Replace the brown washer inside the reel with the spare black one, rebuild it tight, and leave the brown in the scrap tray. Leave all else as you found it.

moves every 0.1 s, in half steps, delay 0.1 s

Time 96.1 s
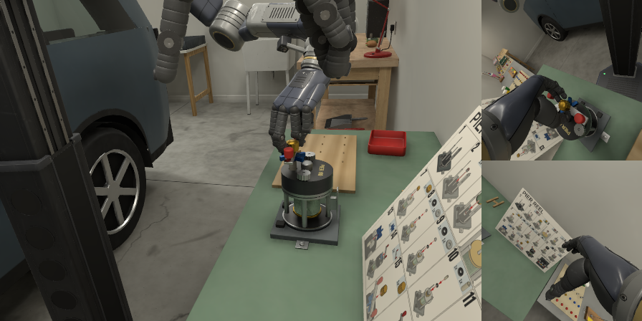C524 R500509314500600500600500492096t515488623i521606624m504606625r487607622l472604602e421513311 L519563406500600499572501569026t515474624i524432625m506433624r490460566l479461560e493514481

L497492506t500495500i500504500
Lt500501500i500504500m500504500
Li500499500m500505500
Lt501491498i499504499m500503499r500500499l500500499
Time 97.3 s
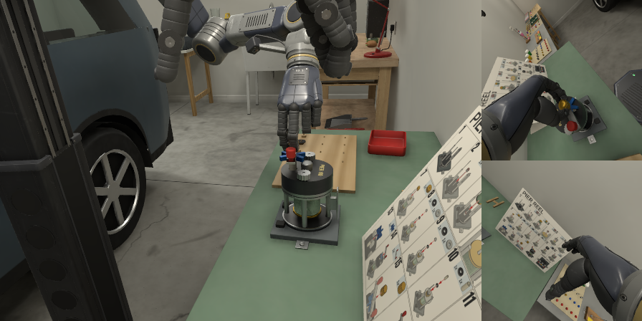C524 R500509314500600500600500492096t515488623i521606624m504606625r487607622l472604602e421513311 L519562406500600500517500599015t514468624i524439625m506437625r490460560l479460555e480522488

L499498501500392500500t505470487i497515494m499516493r500499497l500499498
L499498501501392499500t506469486i497516494m499516492l500499498
L499498501501392499500
L500498503500396500500
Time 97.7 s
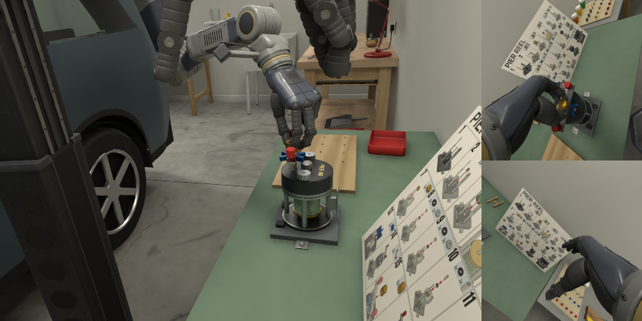C524 R500509314500600500600500492096t515488623i521606624m504606625r487607622l472604602e421513311 L518562406500600500440500580015t514468624i524439625m506437625r490460557l478459552e456533483

L500498503500402500500t506471487i497515494m500515493r500499499l500499499
L500498503503404500500
L500498503503402500500e579486483
L500498503501400499500t505472488i497515494m499514493r499498499
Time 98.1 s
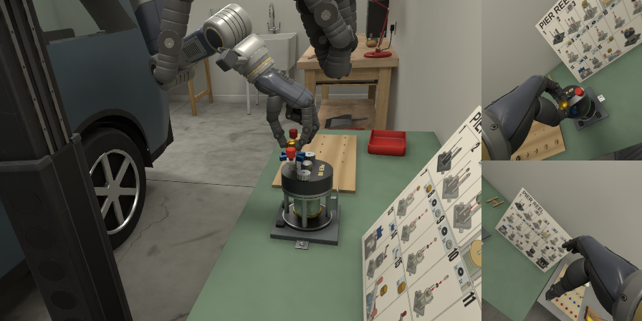C524 R500509314500600500600500492096t515488623i521606624m504606625r487607622l472604602e421513311 L518562406499600500402499519015t515468624i524439625m506437625r490459556l478458551e453535477

L500498503500394500500
L500496503500414500500
L498496504500458500500
Lt505471487
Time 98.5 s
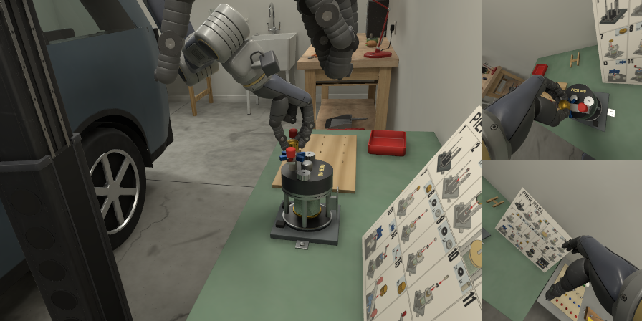C524 R500509313500600500600500492096t515488623i521606624m504606625r487607622l472604602e421513311 L519562406500600500411500455014t515468624i524439625m505438624r490457556l478458551e469531467

hold
L498496504500500500500
hold
hold
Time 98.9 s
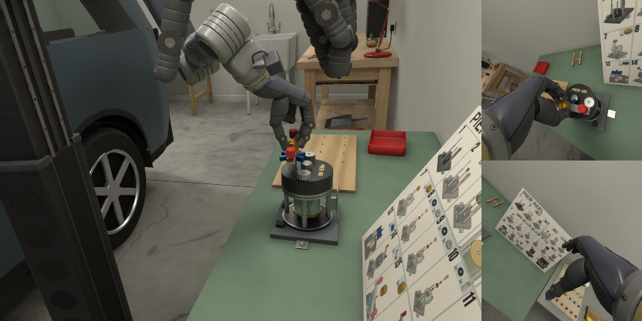C524 R500509314500600500600500492096t515488623i521606624m504606625r487607622l472604602e421513311 L519562406500600500411500454015t515468624i524439625m505438624r490457556l478458551e469530466

L498494504500502500500t502484495i498508497m500507497
L498492504500504500500t501500500i500500501m500501500
L500492503500506500500t500502500i500499500m500498500
L500492503500514500500t500502500i500498500m500497500
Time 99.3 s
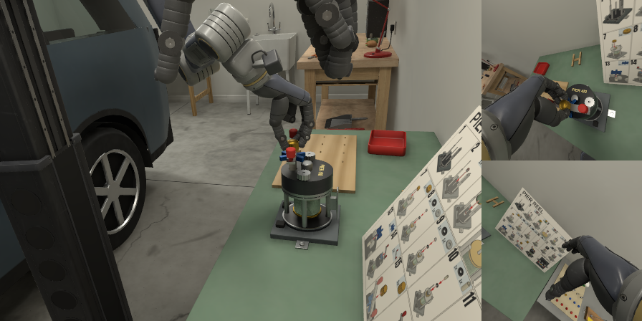C524 R500509314500600500600500492096t515488623i521606624m504606625r487607622l472604602e421513311 L519562406500600500411500455017t516470624i525438626m505438625r490457556l478458551e469530466

L500496503500550500500t500502499i500496499m500496500e477510537
L498500504500586503500t500504500i500495500m500495500r500501502l500501501
L496500504499602501500t499504500m501497500r501503503l501503503
L494500503499602499500r500502506l500501504
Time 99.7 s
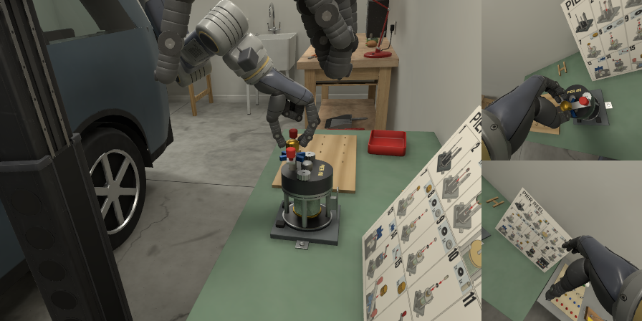C524 R500509314500600500600500492096t515488623i521606624m504606625r487607622l472604602e421513311 L519561406499600501400499499026t516474624i524434625m505433625r490458557l478459551e464532473

L496498501499600499500t499500500i499499500r500501504l501501503
L499498499499600499500l500499504e486500526
L500498500499602499500t500499500r500500502l501501504
L500500503500606500500r500500502l501501504
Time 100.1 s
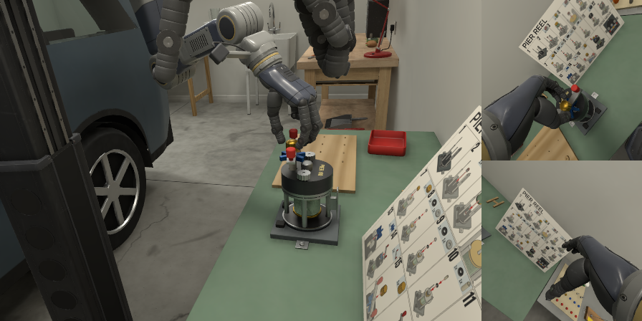C524 R500509314500600500600500492096t515488623i521606624m504606625r487607622l472604602e421513311 L519561406500600501426500567028t515475624i524432625m506432625r490460561l478460556e452535480

L498500504499610501500r500500502
L497500506499610501500r500500502l500500501
L498500504499610501500r500500502
L499498501499610501500r500500502
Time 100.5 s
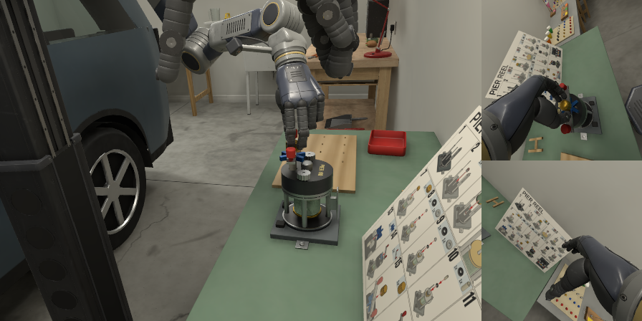C524 R500509314500600500600500492096t515488623i521606624m504606625r487607622l472604602e421513311 L519561406500600501498499600028t515475624i523432625m506432625r490460564l479461559e470527489

L497496500500610500500
L497496500500610500500
L497498500500610500500
L497498500499608501500m501499501e571432417
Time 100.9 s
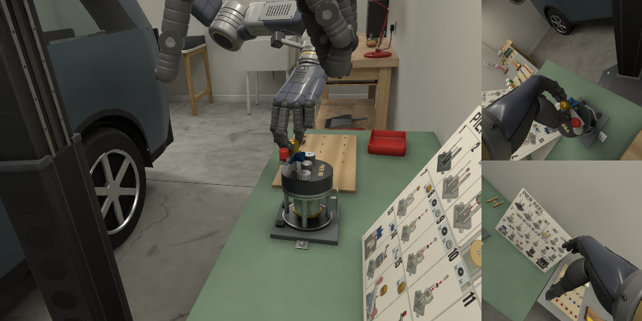C524 R500509314500600500600500492096t515488623i521606624m504606625r487607622l472604602e421513311 L519561406500600500579499561028t515475624i523432625m506432625r490460566l478461559e496511479

L497496500499580501500
L499496501500536500500
hold
hold
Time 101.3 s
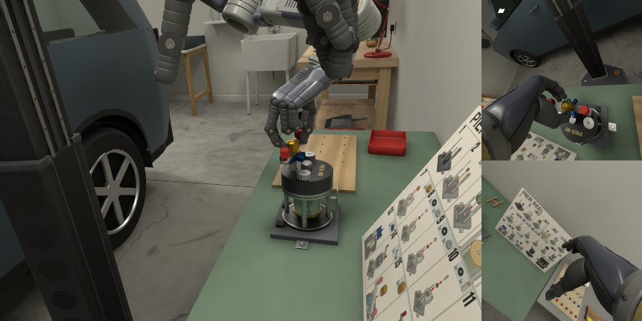C524 R500509313500600500600500492096t515488623i521606624m504606625r487607622l472604602e421513311 L519561406500600500596500529028t515475624i523432625m507431626r490460566l478461559e502504471

hold
hold
L499500501
L499502501
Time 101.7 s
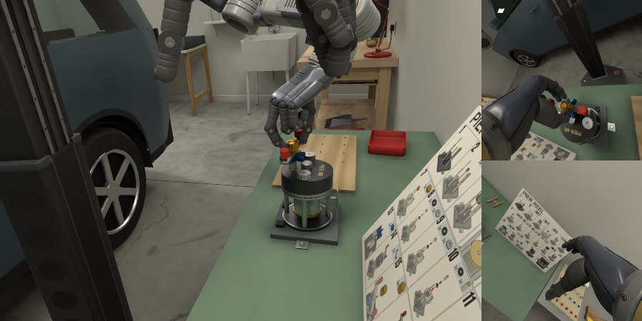C524 R500509314500600500600500492096t515488623i521606624m504606625r487607622l472604602e421513311 L519561406500600500596500529028t515475624i523432625m507431626r490460566l478461559e502504471

hold
hold
L497498503
hold
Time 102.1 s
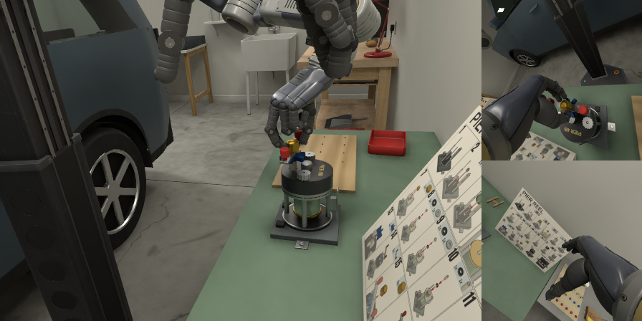C524 R500509314500600500600500492096t515488623i521606624m504606625r487607622l472604602e421513311 L519561406500600500596500529028t515475624i523432625m507431626r490460566l478461559e502504471

Lm500502500
L497502503t500495500i500504500m500506500
L497504503
L497504503i500504500m500506500
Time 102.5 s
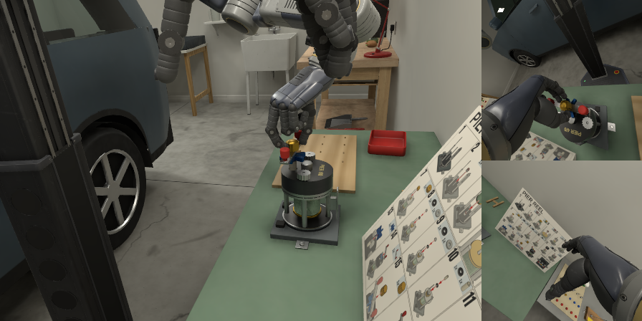C524 R500509314500600500600500492096t515488623i521606624m504606625r487607622l472604602e421513311 L519562406500600500596500529023t515473624i523434625m507435626r490460566l478461559e502504471

L497502503t500501500i500504500m500506500
Li500504500m499501499
Li500504500
Lt500498500i500500499m500503499
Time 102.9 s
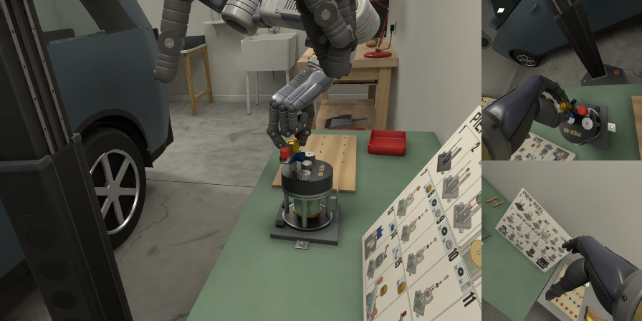C524 R500509314500600500600500492096t515488623i521606624m504606625r487607622l472604602e421513311 L519562406500600500596500529020t515473624i524438625m506438626r490460566l478461559e501504471

Lt500493499i500502499m500506499r500500499
L500500503500472500500t501491498i499503499r500500497l501500497
L500500503500426500500t500493498
L498500504499398499500t500492498i499504499m500507497r500500497e442556579
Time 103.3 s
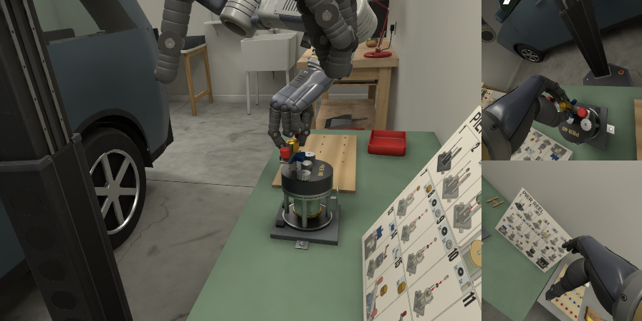C524 R500509313500600500600500492096t515488623i521606624m504606625r487607622l472604602e421513311 L519562406500600501590500544018t515471624i524438625m506438626r490460564l479461558e500506473

L498500504499390499500t501491498r500500497l501499497
L498500504500390500500t501490498i499505499m499508497
L497500503500388500500t502488497i499505498m499509496r500500497
L497500503501388499500t502487497i499506498m499510496r500499497l500500498
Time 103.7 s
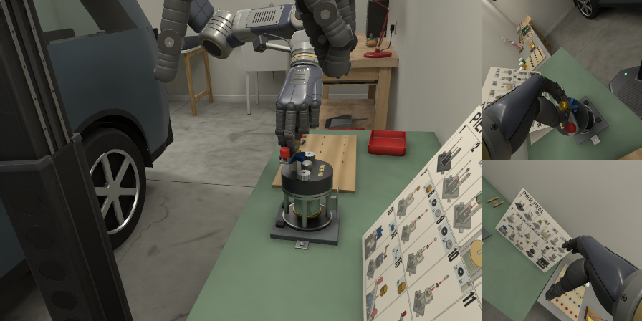C524 R500509314500600500600500492096t515488623i521606624m504606625r487607622l472604602e421513311 L519562406500600500530500596017t515471624i523439625m506438626r490460561l479460555e485519488

L497500503500390500500l500500498e395554495
L499498501500390500500r500499498l500500498
L499498501500390500500r500499498l500499498
L497498503501392499500
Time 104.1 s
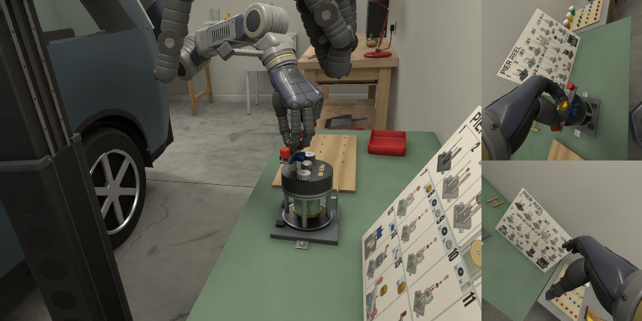C524 R500509314500600500600500492096t515488623i521606624m504606625r487607622l472604602e421513311 L519562406499600500441500581017t515471624i523439625m506439626r490459557l479460552e457533484

L497498503501398499500e456518451
L497500503501402499500t502487496r499499499l500499499
L497500503501404499500
L497500503503402500500
